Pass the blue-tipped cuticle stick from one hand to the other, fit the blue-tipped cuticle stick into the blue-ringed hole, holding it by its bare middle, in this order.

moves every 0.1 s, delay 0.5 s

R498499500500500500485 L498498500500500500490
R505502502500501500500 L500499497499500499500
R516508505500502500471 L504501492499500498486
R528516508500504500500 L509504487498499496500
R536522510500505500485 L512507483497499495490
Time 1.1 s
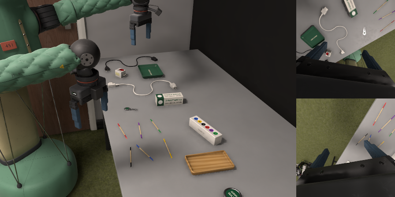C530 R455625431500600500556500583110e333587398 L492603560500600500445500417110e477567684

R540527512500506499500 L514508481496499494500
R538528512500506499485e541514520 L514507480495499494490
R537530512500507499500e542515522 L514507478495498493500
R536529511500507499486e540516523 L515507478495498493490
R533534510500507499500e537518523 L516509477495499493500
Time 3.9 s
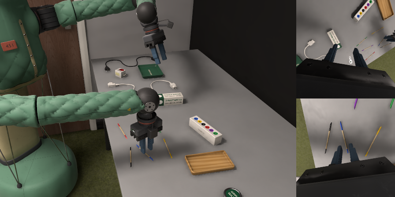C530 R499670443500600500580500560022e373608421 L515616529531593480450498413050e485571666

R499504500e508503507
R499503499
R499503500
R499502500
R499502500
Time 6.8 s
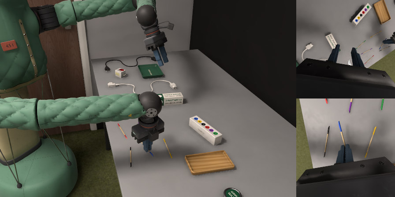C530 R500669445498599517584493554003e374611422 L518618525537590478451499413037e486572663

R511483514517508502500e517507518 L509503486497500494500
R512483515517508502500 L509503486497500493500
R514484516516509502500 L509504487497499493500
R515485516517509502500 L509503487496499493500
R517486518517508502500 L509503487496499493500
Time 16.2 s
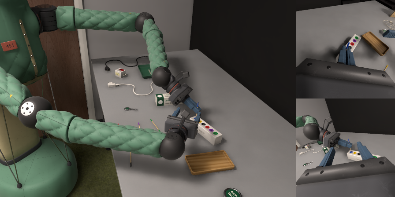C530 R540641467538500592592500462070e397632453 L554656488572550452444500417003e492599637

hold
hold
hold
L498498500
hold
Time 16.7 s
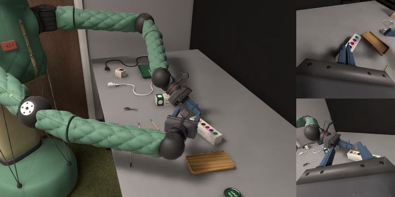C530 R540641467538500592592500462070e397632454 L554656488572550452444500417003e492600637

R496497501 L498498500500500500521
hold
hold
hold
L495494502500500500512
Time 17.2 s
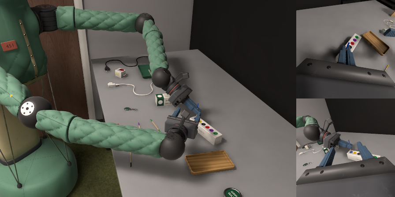C530 R540641467538500592592500462070e397632453 L554656488572550452444500417003e492600637

L488487507
L481479512500500500512
L475472517e499489515
L472469518500500500512e499486515
Re515488516 L471467519
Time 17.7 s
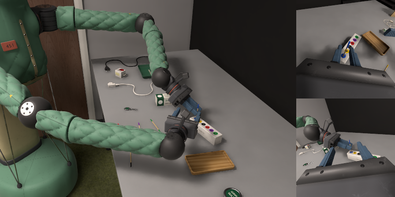C530 R540641467538500592592500462070e396632453 L554656488572550452444500417033e492600637

L474472516
L480476512
L486486508
hold
hold
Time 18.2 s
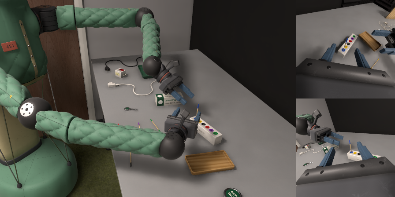C530 R539641467538501592592500462070e396633453 L542644496572550452444500417060e491594646

hold
L498498500
hold
hold
hold
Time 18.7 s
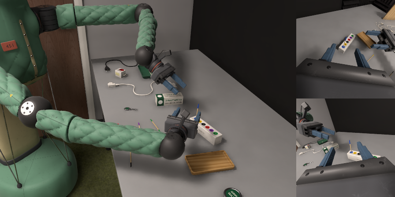C530 R540641467538500592592500462070e397632454 L535636501572550452444500417060e490589652

hold
hold
hold
hold
hold
hold
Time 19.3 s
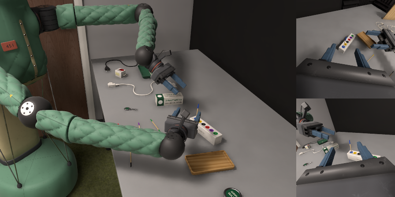C530 R540641467538500592592500462070e397632453 L535636501572550452444500417060e490589653

hold
hold
hold
hold
hold
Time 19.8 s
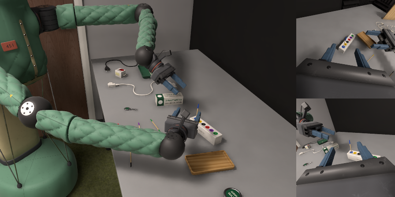C530 R540641467538500592592500462070e397632453 L535636501572550452444500417060e490589653

done
